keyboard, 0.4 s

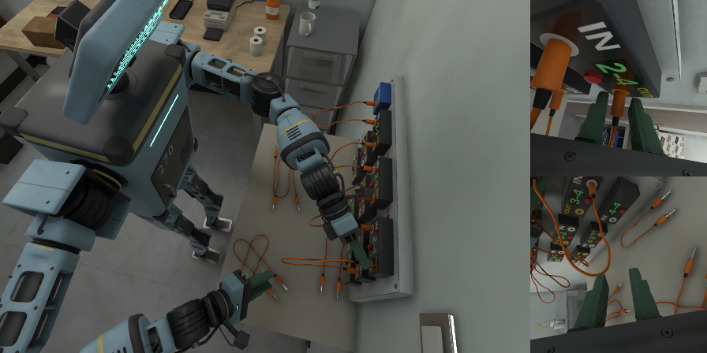R 7 689 73, 76 48 43, -12 76 -63, 25. L 229 606 108, 49 42 -77, -13 -83 -54, 25. Base. Camera 896, 0 88 47, 100 0 0

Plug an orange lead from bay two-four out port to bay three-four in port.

R> a2 f5 w2 L> a3 r2 w4
